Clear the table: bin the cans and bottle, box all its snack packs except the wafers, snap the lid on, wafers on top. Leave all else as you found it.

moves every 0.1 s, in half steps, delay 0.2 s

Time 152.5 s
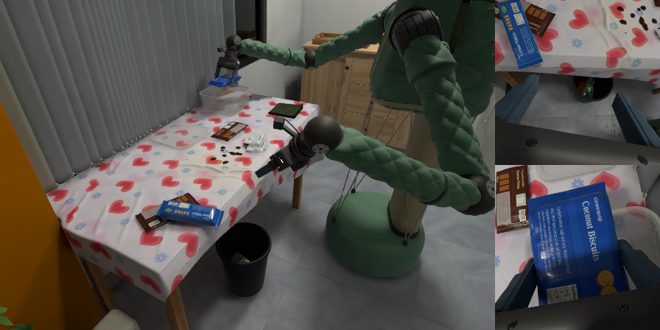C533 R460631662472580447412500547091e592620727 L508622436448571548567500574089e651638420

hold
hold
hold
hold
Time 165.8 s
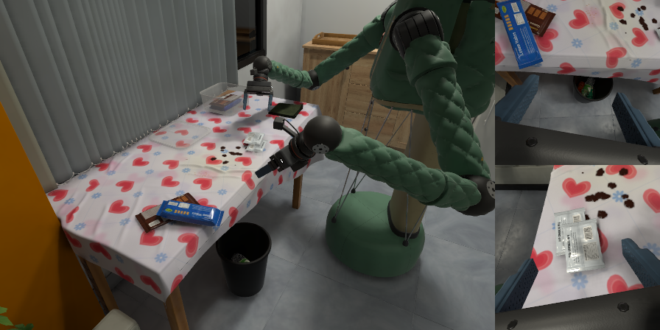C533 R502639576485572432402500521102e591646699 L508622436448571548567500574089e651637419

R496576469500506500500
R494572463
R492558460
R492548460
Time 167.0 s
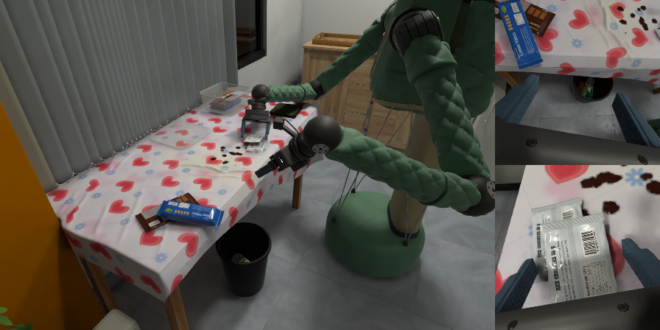C533 R499666561483572433403500525102e594654687 L508622436448571548567500574089e650637419

hold
hold
hold
R503486501
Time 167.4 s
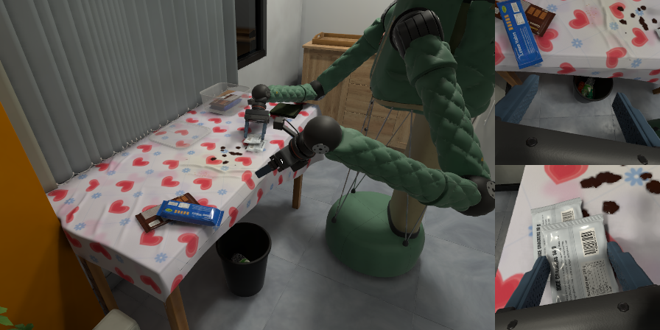C533 R499666561482572433403500526070e594655686 L508622436448571548567500574089e650637419

R503466501
R502440499501500502497
R500418500501498502496
R501420502500498500508
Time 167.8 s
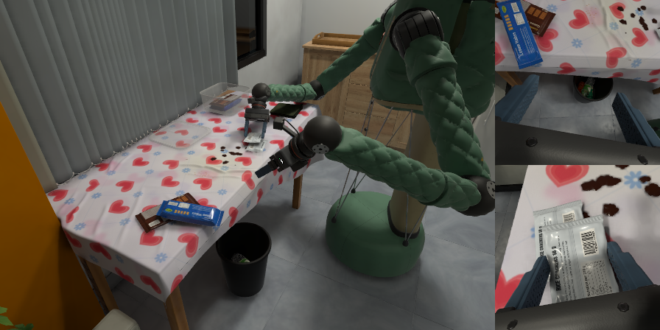C533 R499661561482572433403500526070e592653687 L508622436448571548567500574089e650637419

R501434502
R504458500
R503480501
hold
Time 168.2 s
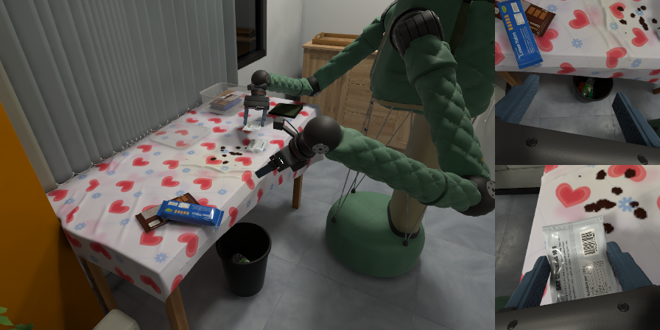C533 R499647561482572433403500525069e587648688 L508622436448571548567500574089e650637419

hold
hold
hold
hold
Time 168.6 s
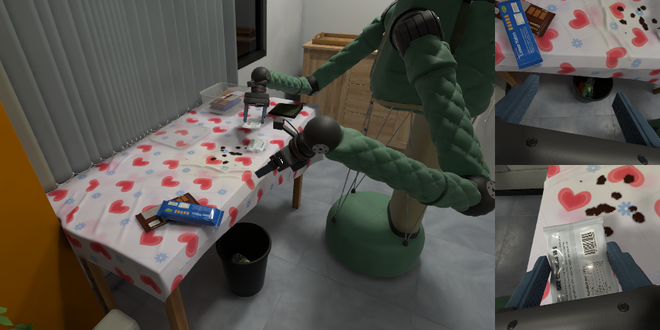C533 R499646561483572433403500525069e587648688 L508622436448571548567500574089e650637419

R497494521500502500500
R486490546500504500500e507498514
R477484573500506500500
R470482587498508501500
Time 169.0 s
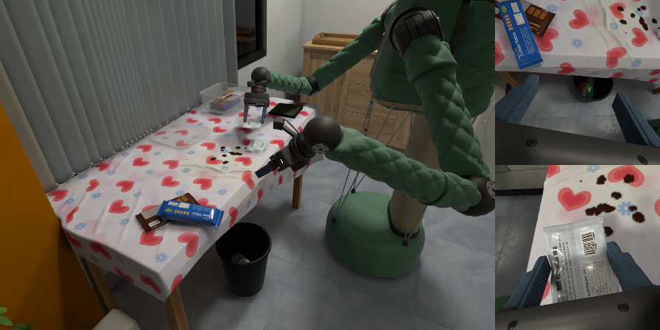C533 R498645564482572433403500526069e588647690 L508622436448571548567500574089e650637419

R464480601498508501500
R463482604500508500500
R466482600500508500500
R465480603500508500500
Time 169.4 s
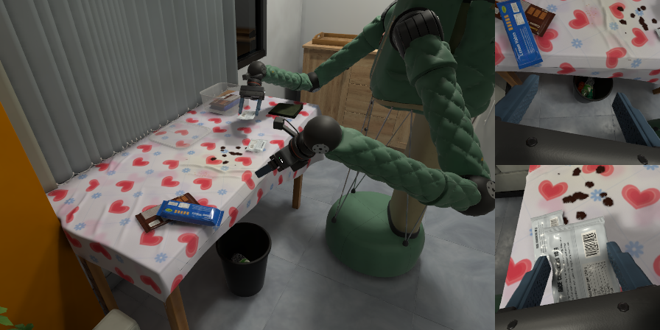C533 R491642583478572434405500531069e591644701 L508622436448571548567500574089e651637419

R465480603500508500500e509482538
R463480604500508500500
R466482600500508500500
R465482603501508502500
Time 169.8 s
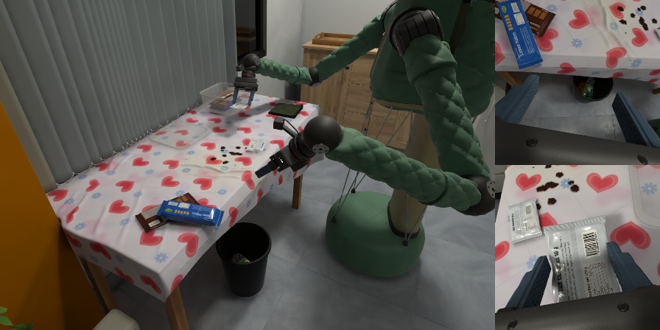C533 R483639605475572435407500537069e594640711 L508622436448571548567500574089e651637419

R465486603500508500500
R465490603500508500500
R465492603500510500500
R464494606501510502500e505484520
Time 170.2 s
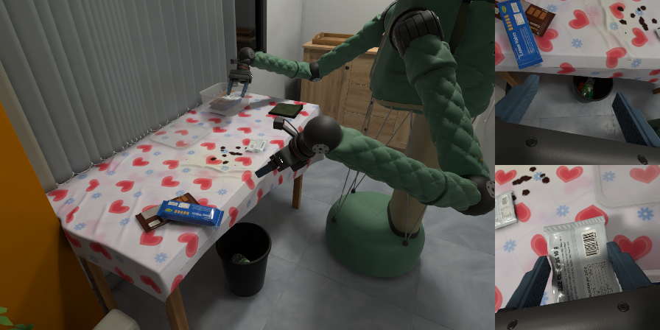C533 R475636626471572437409501542069e597634719 L508622436448571548567500574089e651637419

R465494603501508502500
R465498603500508500500
R465504603500508500500
R469516594500508500500
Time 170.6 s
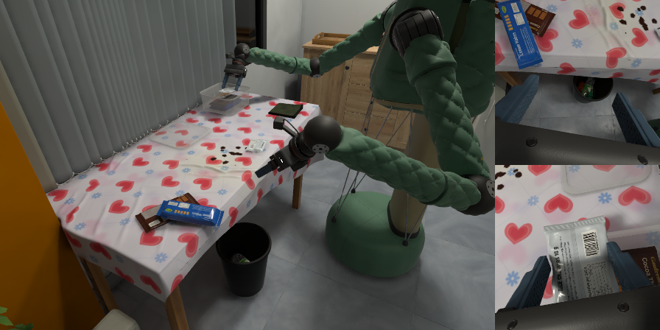C533 R467635648467572439412500548069e599630725 L508622436448571548567500574089e651637420

R477540573
R486562544500504500500
R495570518
R501562506e504526480
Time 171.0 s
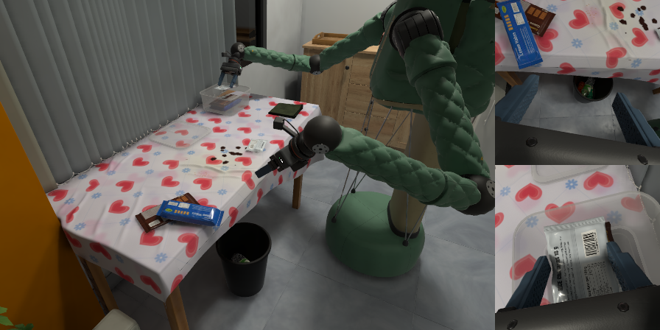C533 R460642666465572440414501551069e600630727 L508622436448571548567500574089e651637420

R503546501
R503532501501500502533
R503516501
hold
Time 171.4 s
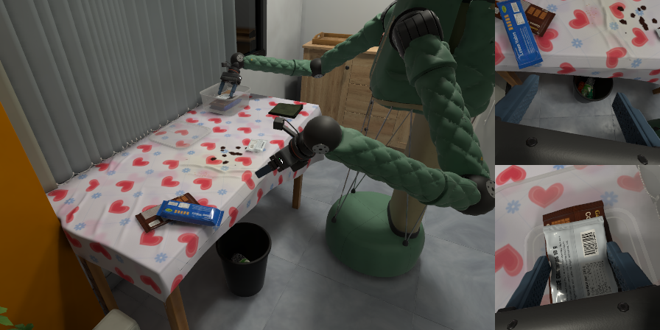C533 R460655667464572440415500552070e602634725 L508622436448571548567500574089e651637420

hold
hold
hold
R501474502
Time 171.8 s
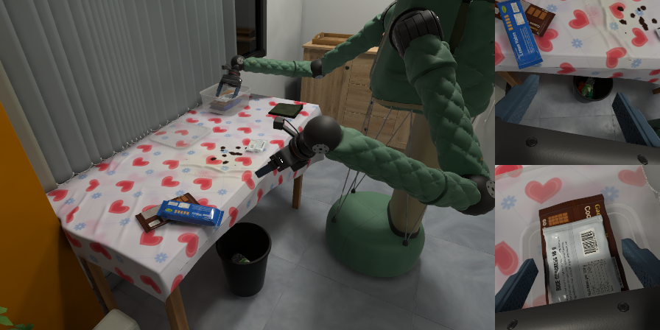C533 R460656667464572440415500552102e603634725 L508622436448571548567500574089e651637420

R503450501
R507426492
R515420475500498500500
R527436445500496500500
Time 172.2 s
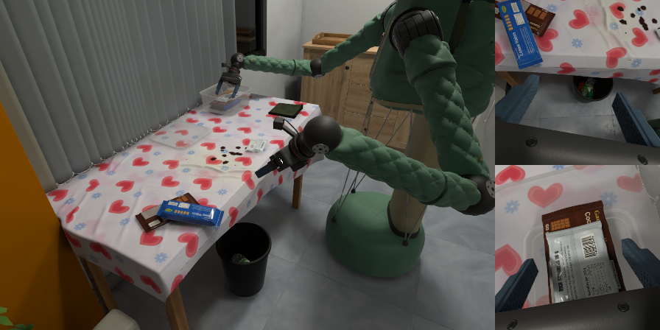C533 R460650667464572441415500552102e601632726 L508622436448571548567500574089e651637419

R539470419500494500500e491512482
R546490405500492500500
R548496400500490500500
R547496403499492498500
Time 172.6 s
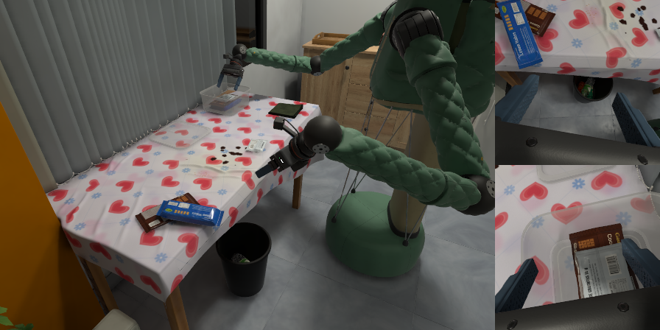C533 R467639651466572440413500549102e601632725 L508622436448571548567500574089e651637419

R547498403497492499500
R549498402498492501500
R548498404500492500500e490524465
R549498402500490500500
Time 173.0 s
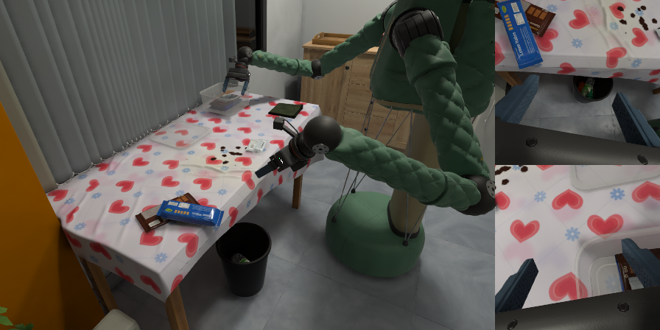C533 R477639630470572437410500543102e600636721 L508622436448571548567500574089e650637419

R547498403500490500500
R548498404500492500500
R551498401498492501500
R551498401498492501500
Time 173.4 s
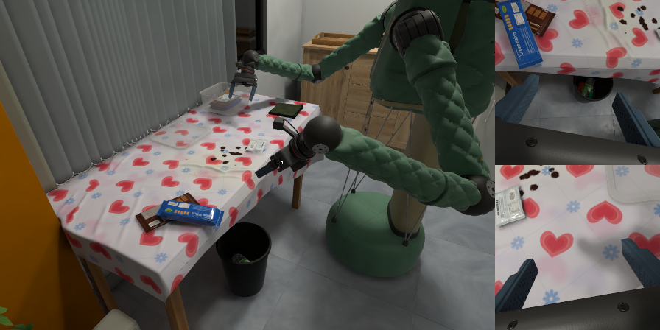C533 R485639612473572436408500538102e598640714 L508622436448571548567500574089e650637419

R548498404500492500500e481522449
R548498404500492500500
R549498402500492500500
R544496411500492500500
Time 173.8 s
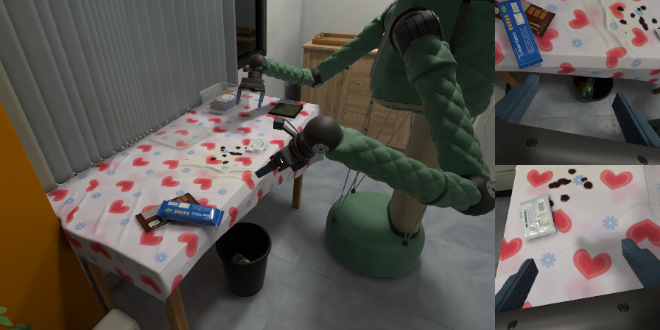C533 R495640590477572435406500533102e595645704 L508622436448571548567500574089e650637419

R542496416499492498500
R535498435500494500500
R523498456498496501500
R514496478
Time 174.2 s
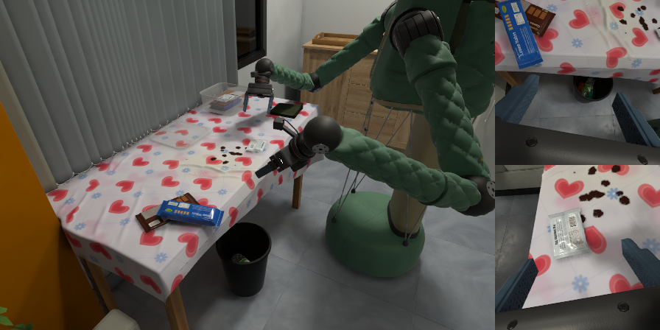C533 R504640571481572433404500528102e591647696 L508622436448571548567500574089e650637419

hold
hold
hold
R499516494
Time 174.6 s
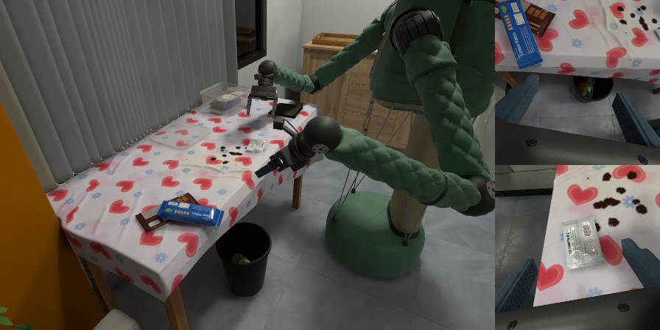C533 R506640567482572433404500526102e591648694 L508622436448571548567500574089e650637419

R498536486
R495558476e510524469
R492570469e511528462
R491576462
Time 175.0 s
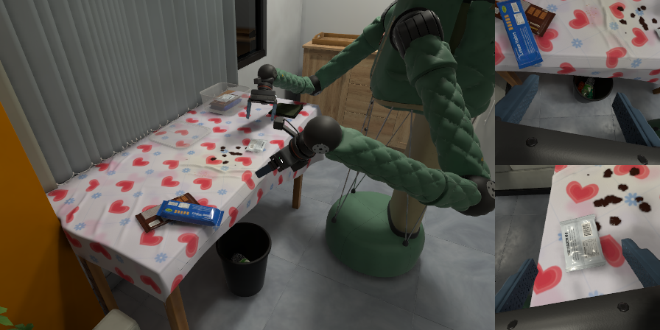C533 R505647564482572433404500526102e592651691 L508622436448571548567500574089e650637419

R491572458
R491558458
R503496501
hold
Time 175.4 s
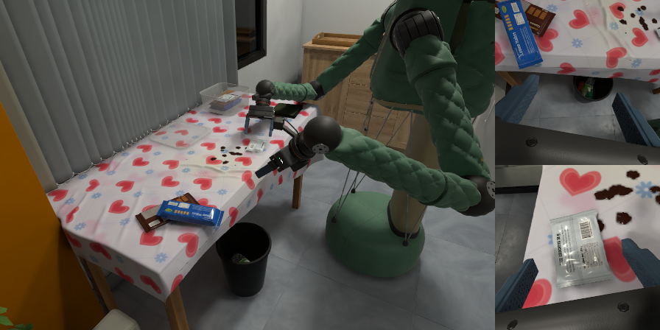C533 R504659558482572433404500526102e594654686 L508622436448571548567500574089e650637419

hold
hold
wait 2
Re486486507
Re472466524
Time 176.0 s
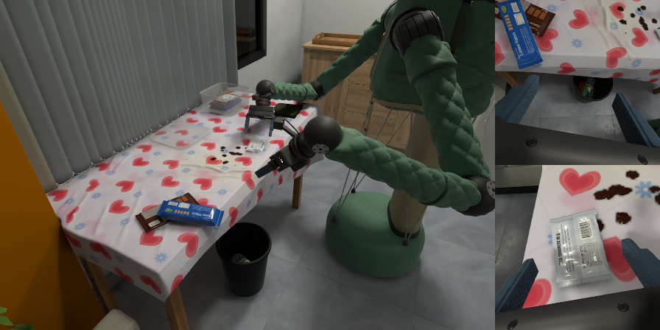C533 R503660558482572433404500526102e594654686 L508622436448571548567500574089e650637419

Re462450536
Re462446536
Re461446534
Re462444531
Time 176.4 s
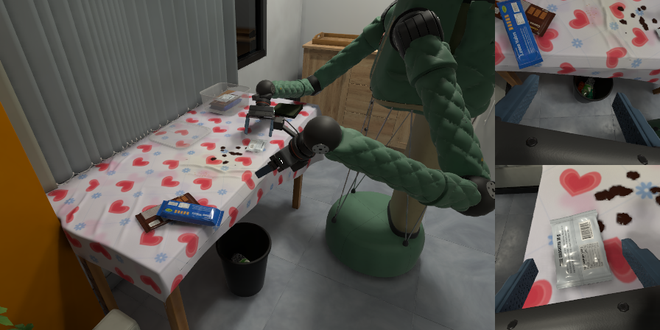C533 R503659558481572433404500526102e588646693 L508622436448571548567500574089e650637419

Re462442527
Re466448521
hold
hold
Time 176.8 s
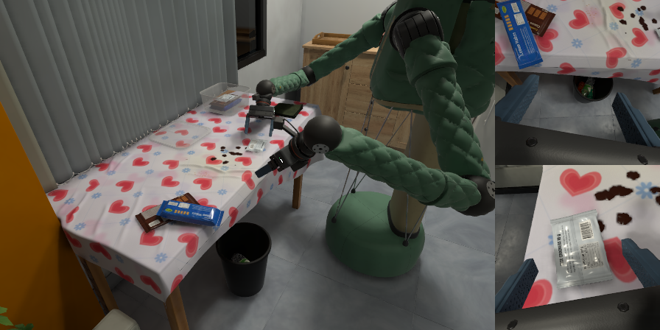C533 R503659558481572433404500527102e581634701 L508622436448571548567500574089e650637419

hold
R500508491
R497522479
R495530471
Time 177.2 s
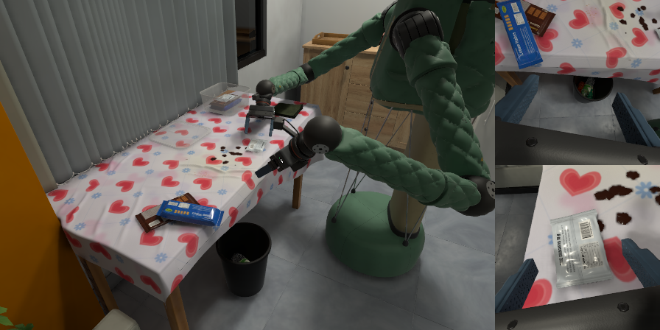C533 R503660557482572433404500526102e581634700 L508622436448571548567500574089e650637419

R493532470500502500500
R494528474
R496520482
R500508491
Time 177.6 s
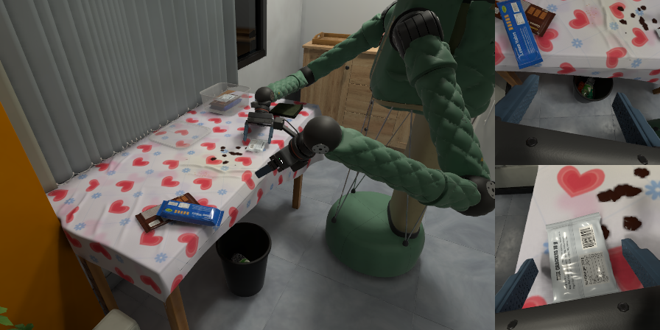C533 R501667551481572433404500527102e580637694 L508622436448571548567500574089e650637419

hold
hold
R503496501500500500467
hold
hold
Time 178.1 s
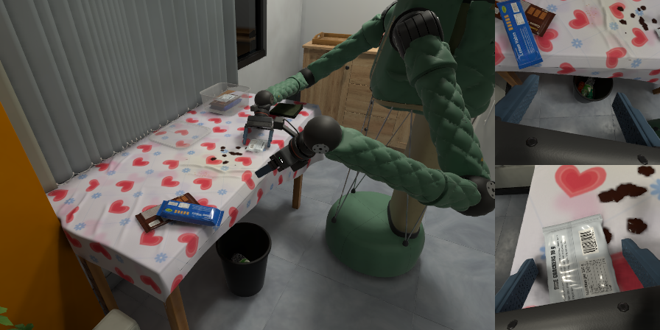C533 R501669550481572433404500527102e580638693 L508622436448571548567500574089e650637419

hold
hold
hold
R501494502
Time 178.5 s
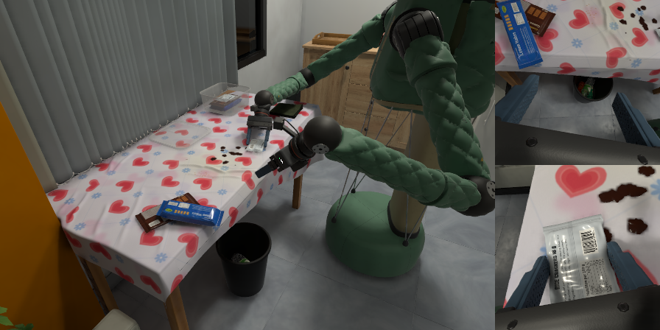C533 R501669550481572433404500527070e579638693 L508622436448571548567500574089e650637419

R501476502
R503454501
R503428501
R503416501
R501422502
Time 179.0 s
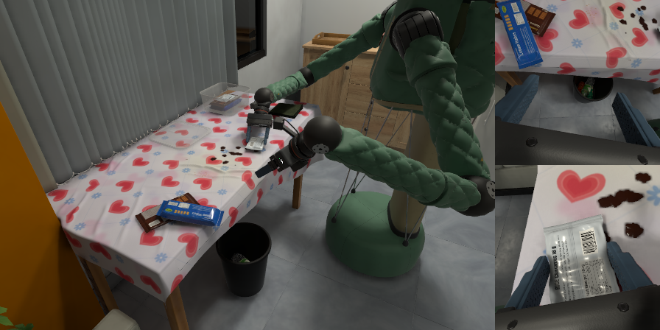C533 R501663550481572433404500527070e577635694 L508622436448571548567500574089e650637419

R503444501
R503472501
R502486499
hold
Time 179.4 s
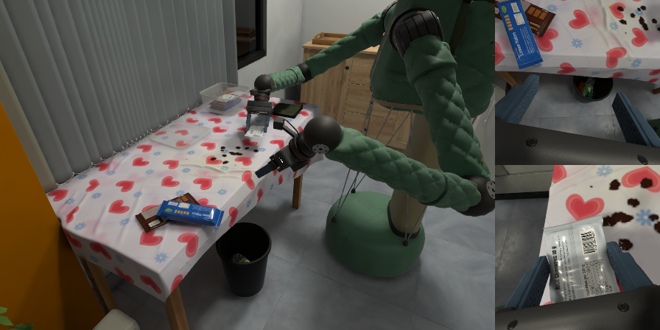C533 R501649550481572433404500527069e574630695 L508622436448571548567500574089e650637419

hold
hold
R503496505
R495494522500502500500
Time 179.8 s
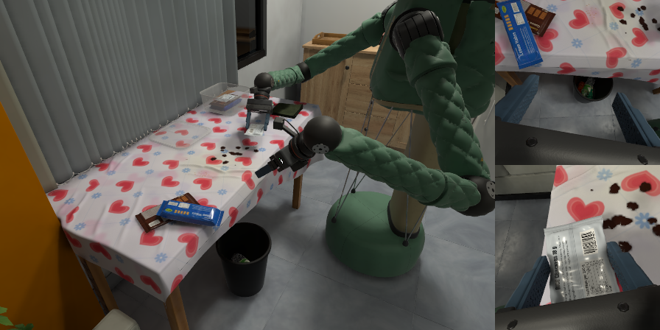C533 R501649549481572433404500527069e574630694 L508622436448571548567500574089e650637419

R487490542
R479484568500504500500
R472480586500506500500
R467478599500506500500
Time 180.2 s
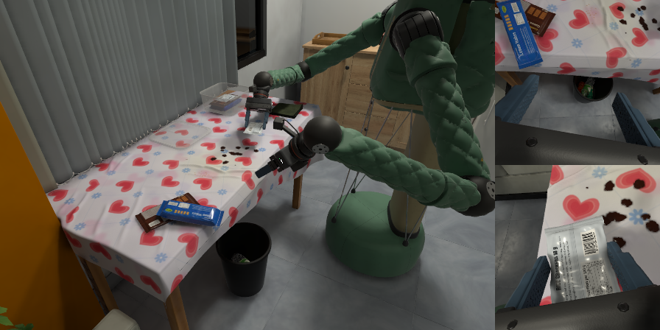C533 R499647555481572433404500528069e576628700 L508622436448571548567500574089e650637419

R466478600500506500500
R466478602500508500500
R466478602500508500500
R466478600500506500500
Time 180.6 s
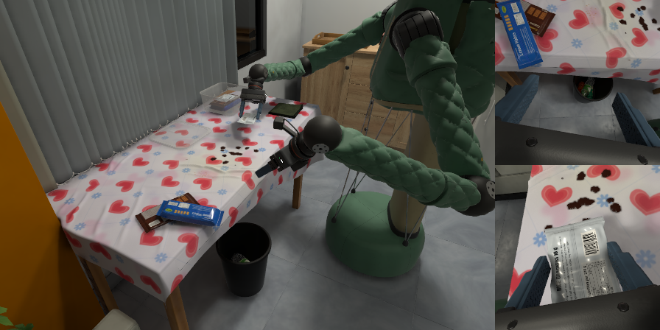C533 R492644576477572434406500533069e581624713 L508622436448571548567500574089e651638419

R466478600500506500500
R466478602500506500500
R468480601500506500500
R467482599501508502500
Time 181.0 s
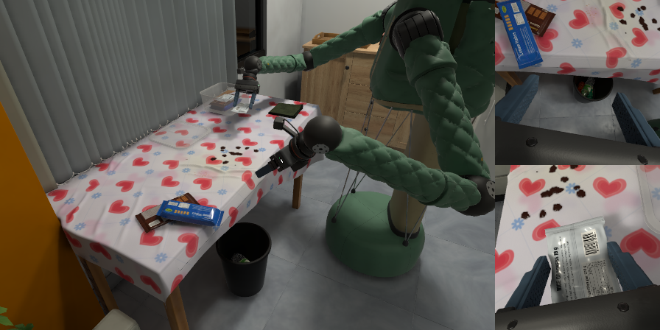C533 R484639597474572435407500537069e586619723 L508622436448571548567500574089e650638419

R467484599501508502500
R466486600500506500500
R465488603500506500500
R465492603500508500500
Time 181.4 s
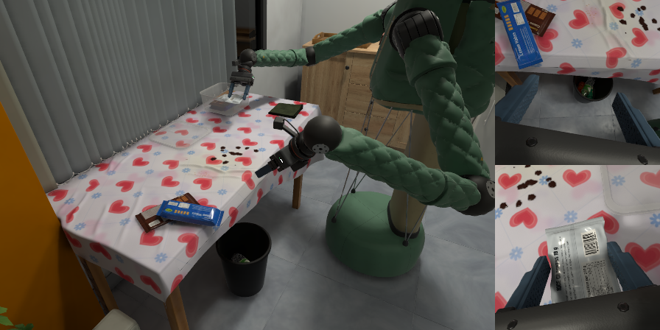C533 R476636621470572437409500543069e592615732 L508622436448571548567500574089e651638419

R468492601500508500500
R465496605500508500500
R466496602501506502500
R465498605501506502500
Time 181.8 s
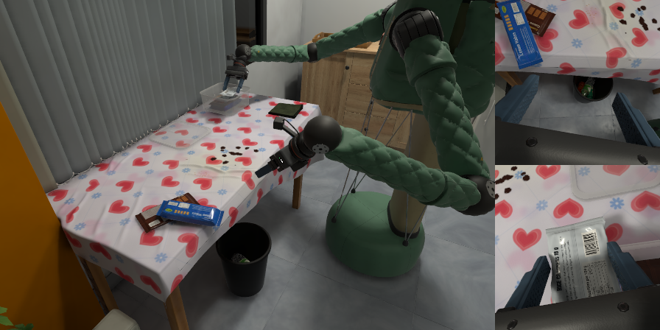C533 R469635640468572438412501547069e596612737 L508622436448571548567500574089e651638419

R468506597500506500500
R474530581500506500500
R482552560
R493562532500504500500
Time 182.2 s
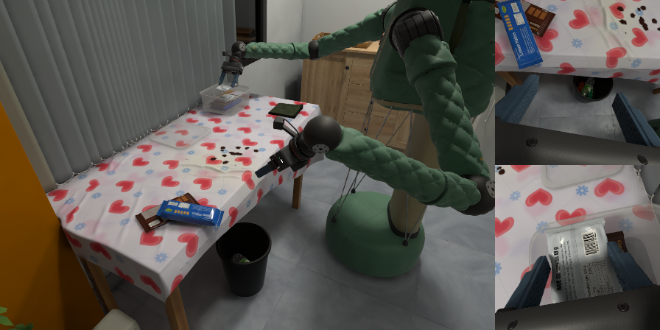C533 R462636661465572440414500550070e598610740 L508622436448571548567500574089e651638419

R499558512
R503548501
R503532501501500502532
R501514502
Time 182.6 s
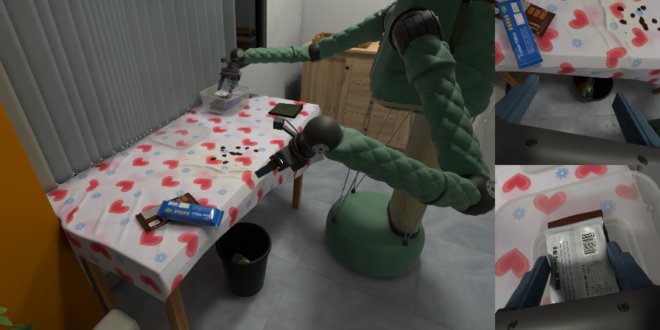C533 R460650667464572440415501552069e600615738 L508622436448571548567500574089e651638419

hold
hold
hold
hold
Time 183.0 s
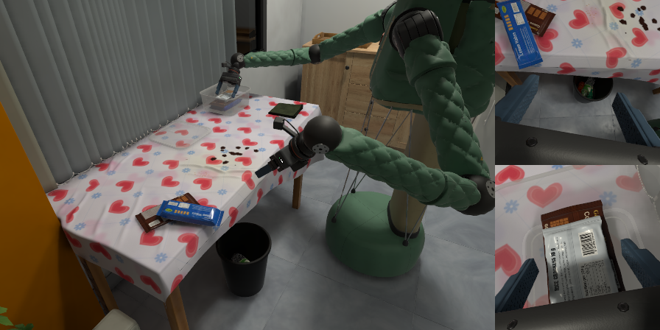C533 R460653667463572441415500552101e600616738 L508622436448571548567500574089e651638419

hold
R503474501 L483498497500498500500
R505448502 L461500492500496500500
R513426518500504500500 L439504487500496500500
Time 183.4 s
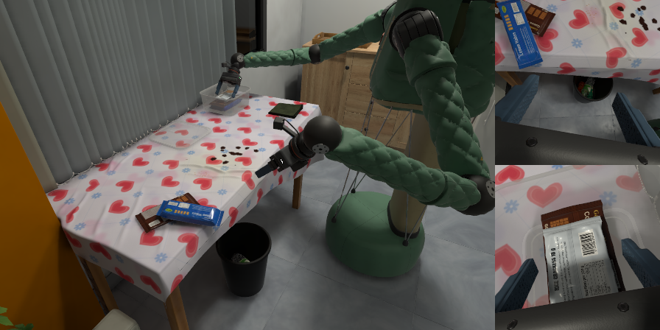C533 R460651667464572441415500552101e600615738 L507622436448571547567500574089e649637419

R524418537500508500500 L422504484501494502500
R540434565500514500500 L412504482501492502500
R554460583498518501500 L407504482498492501500
R561474597498520501500 L402504480498492501500
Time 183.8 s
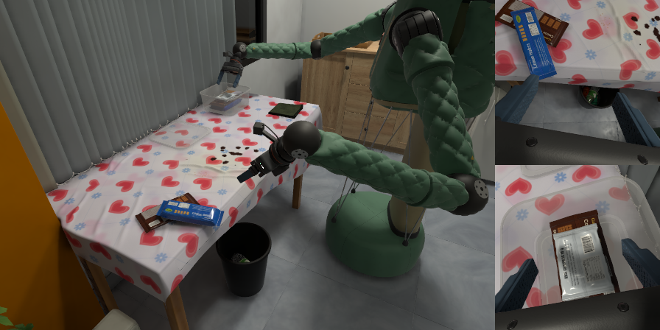C533 R464637674460572443418500557101e606609746 L491625432446570546564499577089e637633416

R560478595498520501500 L404504479499490503500
R559478596500520500500 L408506479501490502500
R559478596500520500500 L418506481500492500500e426476497
R560478595498520501500 L438502485498494501500
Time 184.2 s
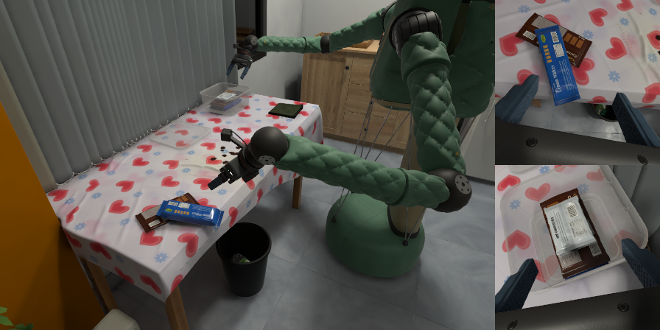C533 R476632695452571450428499569101e624604758 L470627428443570542559499581089e621627412

R562478599498522501500 L456500492
R560478593498520501500e573464534 L481498498
R554478587500518500500 L496496500501498502500
R543484568500514500500
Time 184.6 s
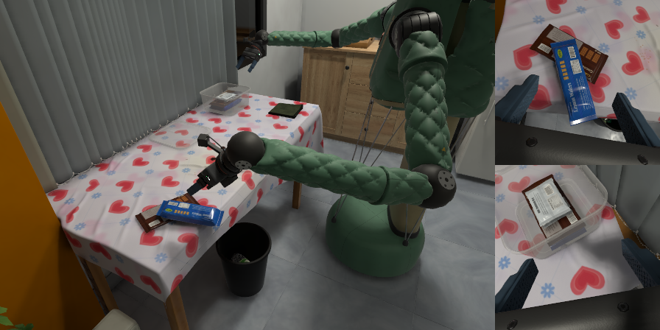C533 R489628715444571457439500579101e643597767 L460628425442571541557500582089e613624412

R530490545500510500500
R516494524 L500498500
hold
R501498502
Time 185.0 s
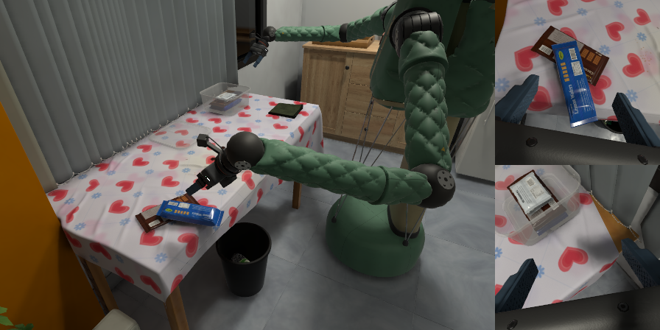C533 R495626725441571462445500584101e652592770 L459628425441570540557500582089e613624413

hold
hold
hold
L505494502
hold
